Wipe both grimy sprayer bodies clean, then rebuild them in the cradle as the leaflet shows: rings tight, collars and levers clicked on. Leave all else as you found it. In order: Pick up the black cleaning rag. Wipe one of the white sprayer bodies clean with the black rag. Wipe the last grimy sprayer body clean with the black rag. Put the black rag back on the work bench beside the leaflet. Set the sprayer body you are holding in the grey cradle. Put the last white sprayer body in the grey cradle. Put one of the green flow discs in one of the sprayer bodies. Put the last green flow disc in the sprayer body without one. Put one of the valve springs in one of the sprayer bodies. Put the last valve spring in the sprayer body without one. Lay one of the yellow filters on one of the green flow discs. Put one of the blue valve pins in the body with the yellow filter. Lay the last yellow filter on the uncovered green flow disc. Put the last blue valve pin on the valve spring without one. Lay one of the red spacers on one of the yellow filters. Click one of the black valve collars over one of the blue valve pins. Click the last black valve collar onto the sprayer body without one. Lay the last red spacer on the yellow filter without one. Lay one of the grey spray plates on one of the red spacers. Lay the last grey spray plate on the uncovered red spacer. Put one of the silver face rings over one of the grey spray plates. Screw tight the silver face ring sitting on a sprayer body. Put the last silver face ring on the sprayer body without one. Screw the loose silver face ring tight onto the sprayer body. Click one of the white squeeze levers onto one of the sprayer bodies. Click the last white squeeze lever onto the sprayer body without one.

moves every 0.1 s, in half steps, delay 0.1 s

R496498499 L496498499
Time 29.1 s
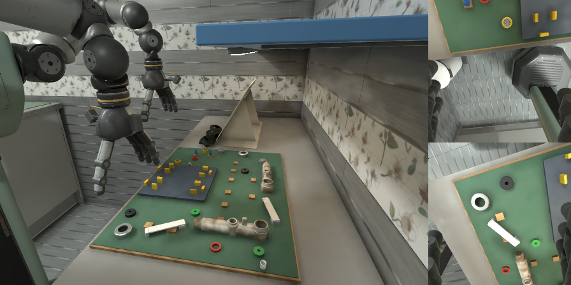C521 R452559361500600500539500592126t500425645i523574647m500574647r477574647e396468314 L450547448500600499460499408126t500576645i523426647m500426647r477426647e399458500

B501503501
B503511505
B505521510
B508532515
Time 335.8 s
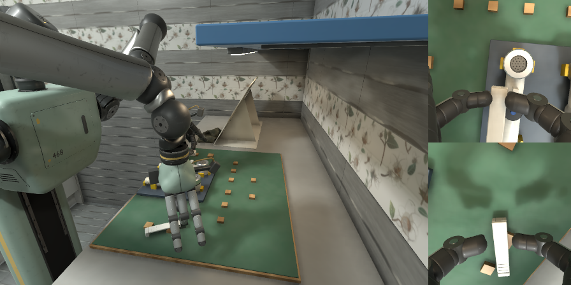C521 R481589357500600500533500406023t500479629i523602630m500519630r477599632e424489313 L481575418539592502482510402012t500515629i523416643m500485631r477413641e444476482

R499522497500502500500t500502499i500500499m500497499r500503497 L497508486
R497510501t500506498i500498502m500492497r500499501 L497510501
Rt500501501i500500501m500501501r500501499 L497510503
Rt500499501 L497508501
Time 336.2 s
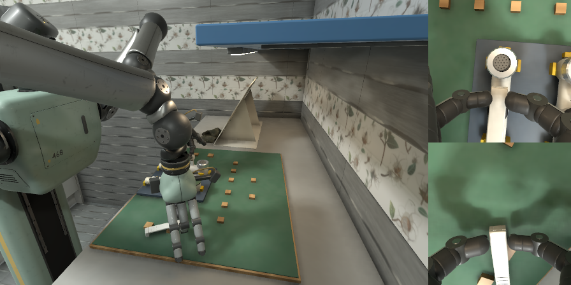C521 R481592357500600500532500405014t500482628i523601630m500514628r477602630e425491312 L481577416540592502482510402012t500515629i523416643m500485631r477413641e445477480

Rt500498501i500502499 L497508501e502502494
L497508501e502500494
Rr500502498 L498508499
L498512499
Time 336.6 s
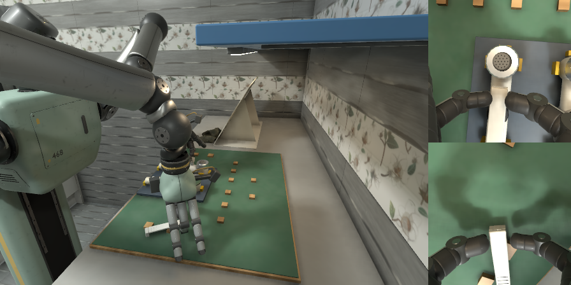C521 R481592357500600500532500405020t500480629i523601630m500518631r477601631e425491312 L481579416540592502482510402012t500515629i523416643m500485631r477413641e445477479

Ri500502498 L499516502
L497522501
L497526501
L499526502
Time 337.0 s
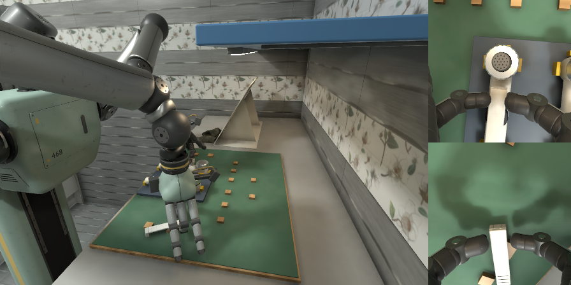C521 R481592357500600500532500405021t500480629i523601631m500518631r477601631e425491312 L481580416540591502482510402013t500514627i523416643m500483628r477413641e447478478

L497524503
R500500500 L497514503
L497502503
L497494503
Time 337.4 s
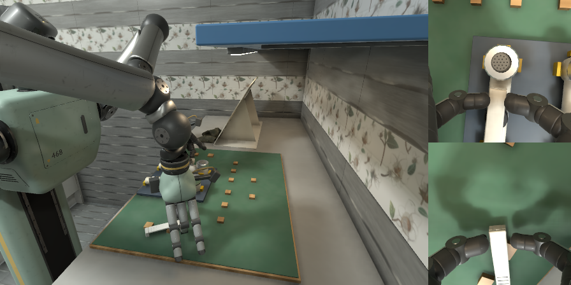C521 R481593357500600500532500405021t500480629i523601631m500518631r477601631e425491312 L481580416539592502482510402013t500514627i523416643m500484628r477413641e447478479

L497488503
L497492501
L498498499
hold
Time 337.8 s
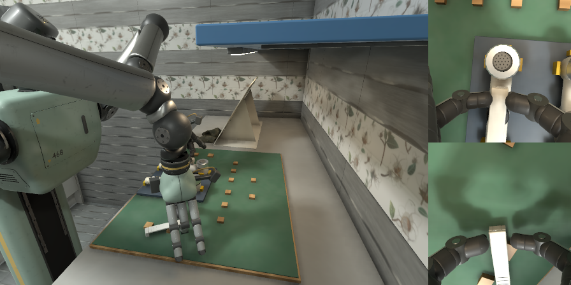C521 R481592357500600500532500405021t500480629i523601631m500518631r477601631e425491312 L481579416539592502482510402012t500515629i523416643m500485630r477413641e446478479

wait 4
R498500499
hold
hold
hold
Rt500504500i500502498m500496500r500502498 Lt500495497i500497498m500508496r500499500
Rt500505500m500495500 Lt500499500i500499500m500501500
Rm500495500 Lt500501500m500499500
